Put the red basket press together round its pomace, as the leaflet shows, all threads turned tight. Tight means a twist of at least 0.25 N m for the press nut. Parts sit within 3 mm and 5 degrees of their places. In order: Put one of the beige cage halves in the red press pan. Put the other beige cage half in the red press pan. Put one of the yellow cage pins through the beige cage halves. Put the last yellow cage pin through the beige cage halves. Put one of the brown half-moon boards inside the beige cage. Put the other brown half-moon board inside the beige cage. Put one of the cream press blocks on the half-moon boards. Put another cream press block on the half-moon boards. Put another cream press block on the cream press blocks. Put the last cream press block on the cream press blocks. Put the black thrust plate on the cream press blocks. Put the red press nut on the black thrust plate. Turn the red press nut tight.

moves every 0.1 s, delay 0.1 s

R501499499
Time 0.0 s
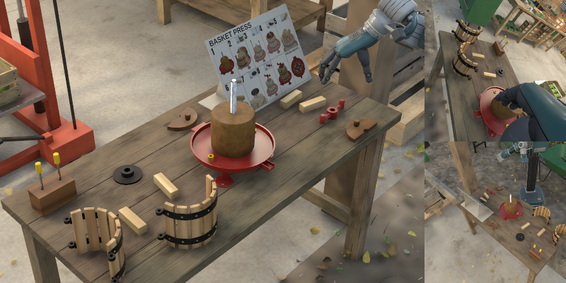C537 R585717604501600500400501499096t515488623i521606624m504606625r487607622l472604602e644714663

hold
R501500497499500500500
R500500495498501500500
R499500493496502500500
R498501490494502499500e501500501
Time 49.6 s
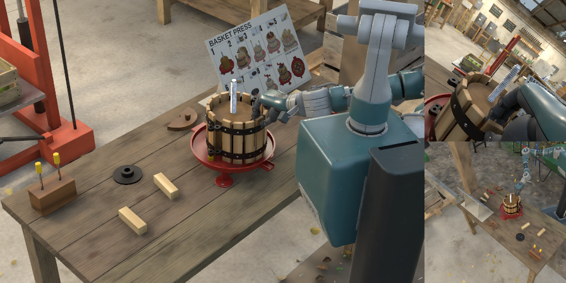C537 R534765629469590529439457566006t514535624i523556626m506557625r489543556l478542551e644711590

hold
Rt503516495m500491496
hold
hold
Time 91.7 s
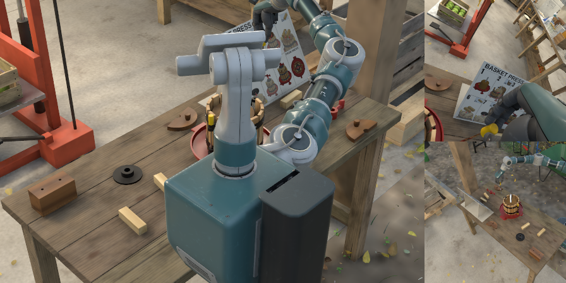C537 R538721671500600500457500590008t515533624i524556625m506558625r490542558l478541553e572688573

hold
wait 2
R500499498
hold
R500500494500499500500
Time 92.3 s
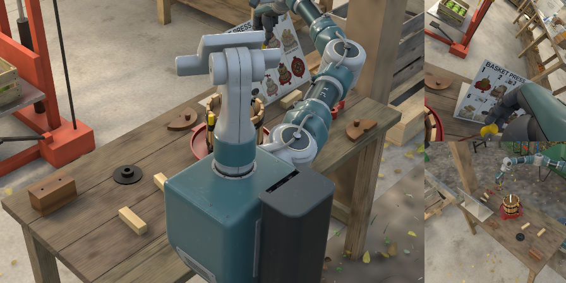C537 R538723671500600500457500590009t515533624i524556625m506558625r490542558l478541553e573689572

R501502489501496500500
R503505482501493499500
R504507475500490499500
R504509473500489500500
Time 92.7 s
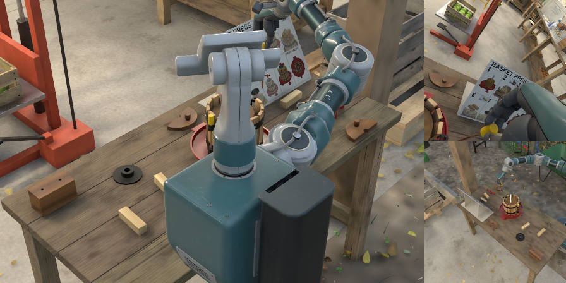C537 R539724667501600501452500588009t515533624i524556625m506558625r490542558l478541553e577691570

R503510475500489500500
R501514480500490500500
R499520488500491500500
R497523494499492500500
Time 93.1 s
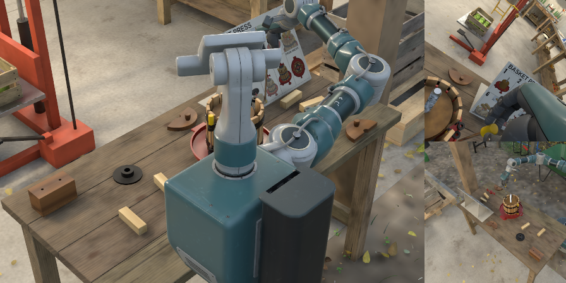C537 R540730657501600501437500578009t515533624i524556625m506558625r490542558l478541553e586695564

R498524496499495500500
R498526497500497500500
R500530497
R500533498
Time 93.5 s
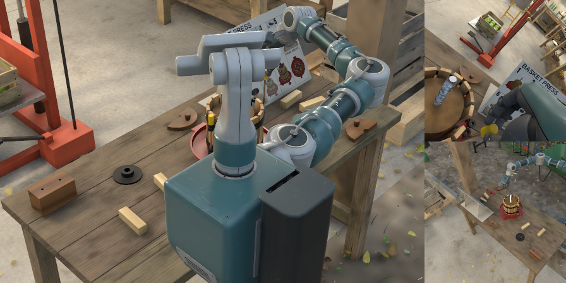C537 R539742657501600501431500573009t515533624i524556625m506558625r490542558l478541553e587696564

R500534498
R499530498
R500524498
R499515499
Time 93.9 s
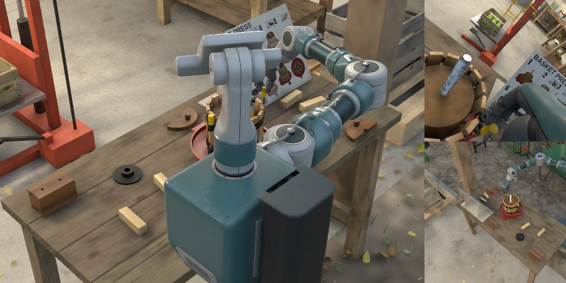C537 R539756657502600501432500573009t515533624i524556625m506558625r490542558l478541553e586698564

R497506500
R496501502
R495499503
R494498503
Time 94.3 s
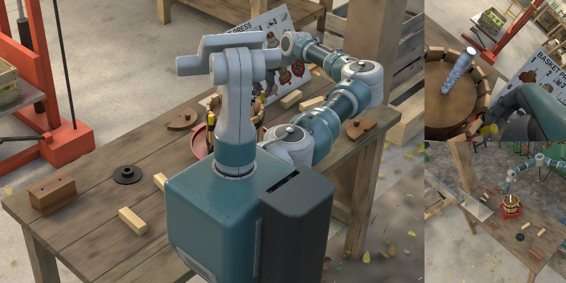C537 R538760658502600501432500573009t515533624i524556625m506558625r490542558l478541553e585699565

R494498503
R494499504
R494499504
R496498503
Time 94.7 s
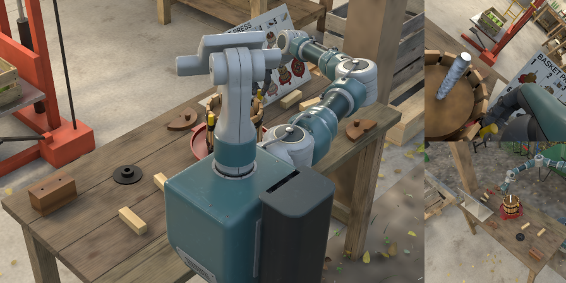C537 R535760660501600501432500573009t515533624i524556625m506558625r490542558l478541553e582699567

R498498500
hold
Re496495503
hold
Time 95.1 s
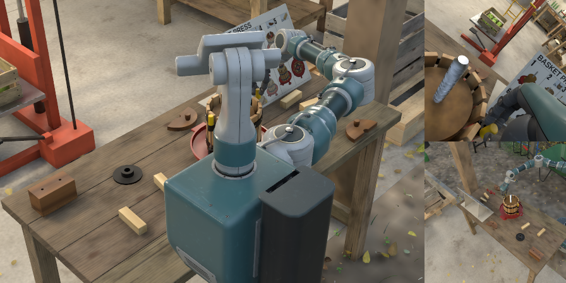C537 R535759661502600501432500573009t515533624i524556625m506558625r490542558l478541553e581699568

hold
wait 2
R499499498
hold
hold
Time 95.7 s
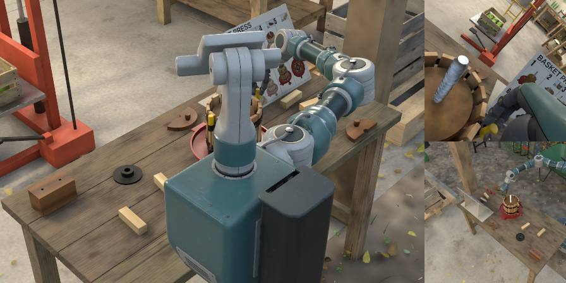C537 R535759661502600501432500573009t515533624i524556625m506558625r490542558l478541553e581699568

hold
R499498499
R499498500
R498499501
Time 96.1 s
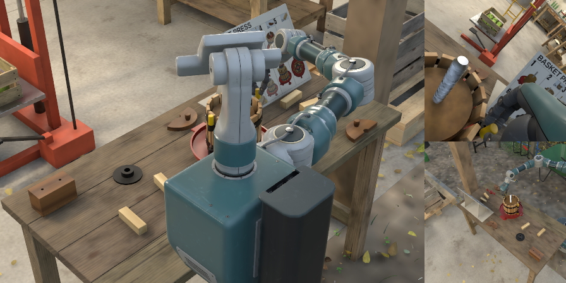C537 R534759661502600501432500573009t515533624i524556625m506558625r490542558l478541553e580699568

R498499501
hold
R500499499
R500499499
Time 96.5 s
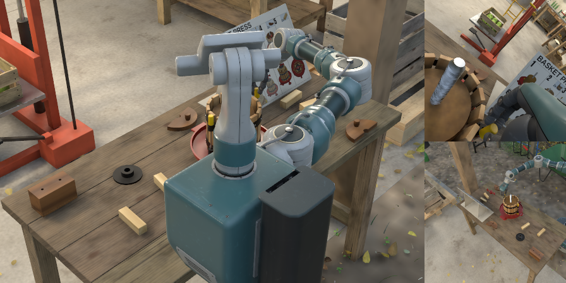C537 R534759662502600501432500573009t515533624i524556625m506558625r490542558l478541553e579699569

hold
hold
hold
R500493498
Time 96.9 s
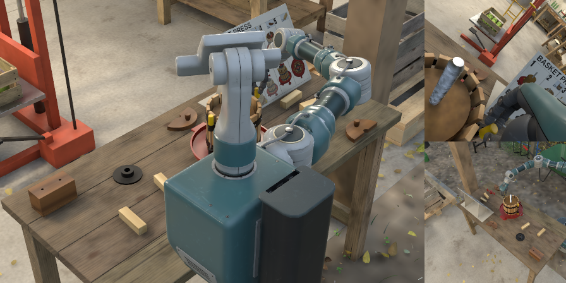C537 R534760663502600501432500573009t515533624i524556625m506558625r490542558l478541553e579699569

R501487499
R502481500500502500500
R502477500500504500500
R501471499500507500500
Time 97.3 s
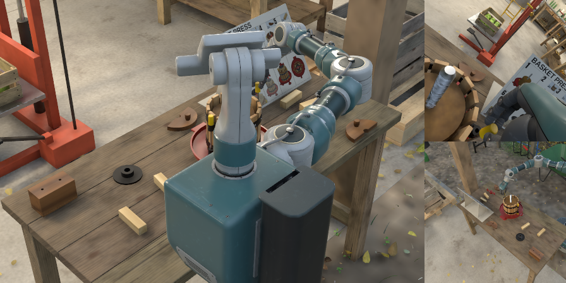C537 R534754663501600501433500574009t515533624i524556625m506558625r490542558l478541553e579698569

R501466500501509500500
R502463501501510500500
R501461501500511500500
R500462501500511500500
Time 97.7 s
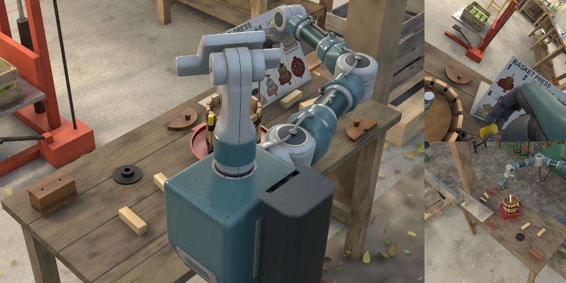C537 R535741664501600501442500582009t515533624i524556625m506558625r490542558l478541553e581696568

R500465500500510499500
R501473500500507499500
R501481499500505500500
R500490499
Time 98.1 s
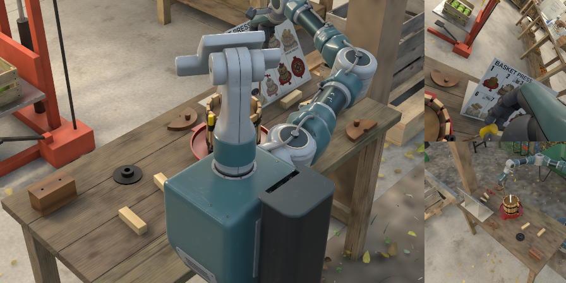C537 R535726665502600500455500589009t515533624i524556625m506558625r490542558l478541553e579693569

hold
hold
hold
R497501496503500500500
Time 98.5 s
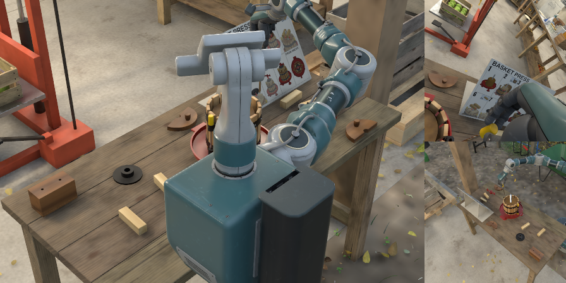C537 R535725665501600500456500590009t515533624i524556625m506558625r490542558l478541553e579693569

R494503494505500501500
R494504493506500501500
R495506494505500501500
R496507496
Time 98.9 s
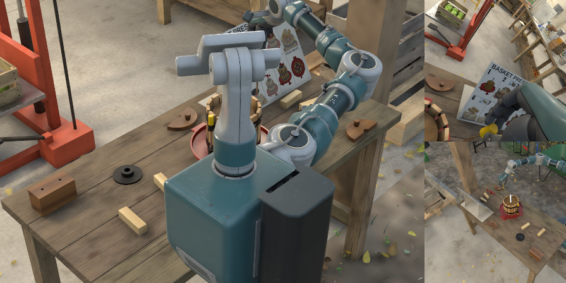C537 R534726664501600506457495590009t515533624i524556625m506558625r490542558l478541553e582694567

R498507497
hold
hold
R500499498
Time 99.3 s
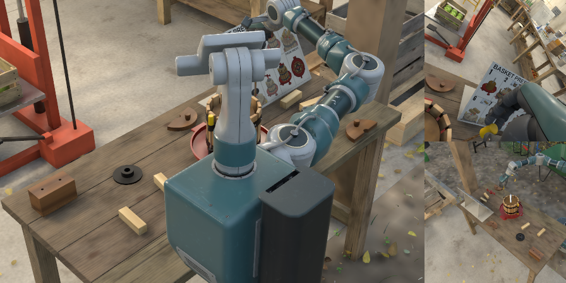C537 R533729663500600508457493590009t515533624i524556625m506558625r490542558l478541553e583695566

hold
hold
R500499499
R501499500
R500499499501500500500
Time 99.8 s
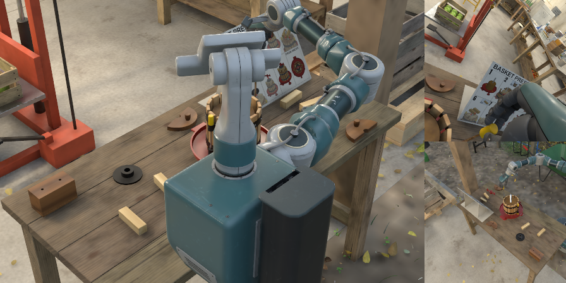C537 R533729663500600508457493590009t515533624i524556625m506558625r490542558l478541553e583695566

R500500498
R500502498
R500504498
R500505498
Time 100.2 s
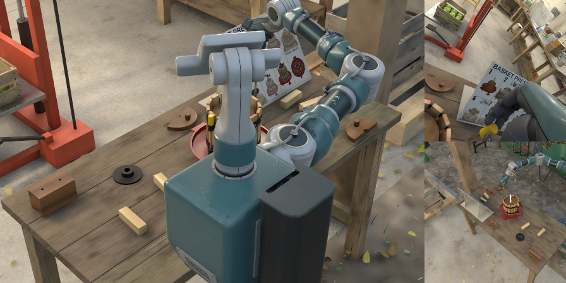C537 R533730664500600509457492590009t515533624i524556625m506558625r490542558l478541553e583695566

R500505498
R500506498
R500506498
R500504498
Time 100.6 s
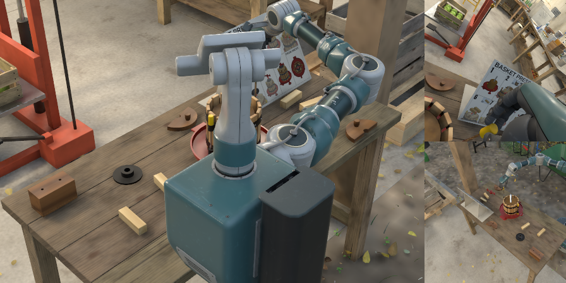C537 R533733664500600509457492590009t515533624i524556625m506558625r490542558l478541553e584696566

hold
hold
hold
R499504497
R499510496
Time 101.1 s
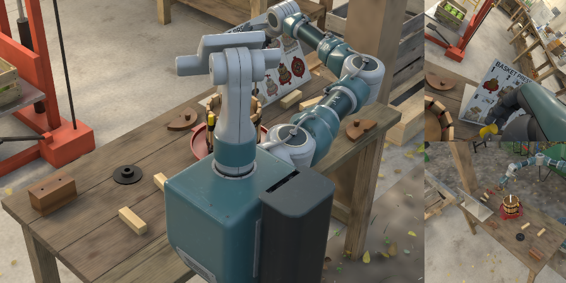C537 R533734664500600509457492590009t515533624i524556625m506558625r490542558l478541553e584696566

R500517497
R500521498
R500525498
R500527498
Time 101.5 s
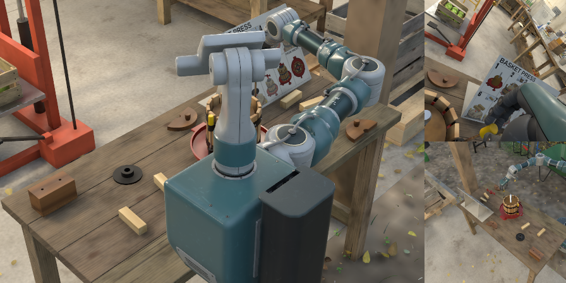C537 R533740663500600509457492590009t515533624i524556625m506558625r490542558l478541553e584697566

R500524498
R500518498
R500513497
R500512497
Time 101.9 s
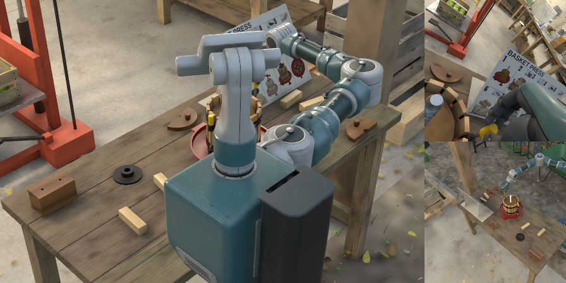C537 R533752663501600509457492590009t515533624i524556625m506558625r490542558l478541553e584698566

R500512498
R500513499
R499511499
R499509498
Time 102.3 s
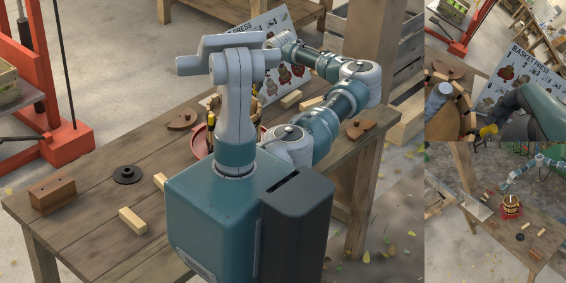C537 R533758663501600509457492590009t515533624i524556625m506558625r490542558l478541553e584699566

R499508498
R499507498
R499504498
Re498497503
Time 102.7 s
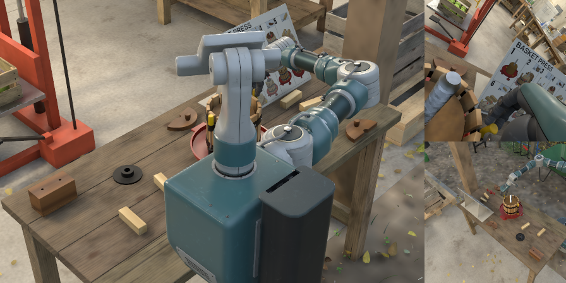C537 R533762663501600509457492590009t515533624i524556625m506558625r490542558l478541553e583700567

Rt501507498m500496499
Rt501508497m500496498
Rt501506498i499499500
Rt501506498
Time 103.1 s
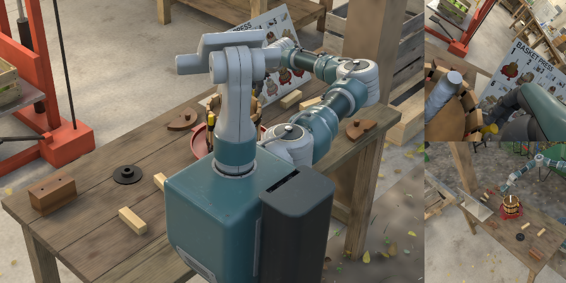C537 R533762664500600510457492590008t515533624i524555625m506557625r490542558l478541553e583699567

R499500499t501507498i499497499r499500499
R498499500t501508498m500496498r499501499l500501499
R498499500r500501498
R498499500t500507498i500498499
